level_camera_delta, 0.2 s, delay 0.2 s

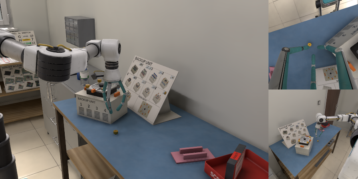R -99 522 1146, -1 100 0, 22 0 98, 35, tips 0 -24 200, 20 12 200, -20 12 199. Base. Camera 1463, 0 35 94, 100 -1 0

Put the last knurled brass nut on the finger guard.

R513562483500483499499t500500500i500500500m501501500 B500500500
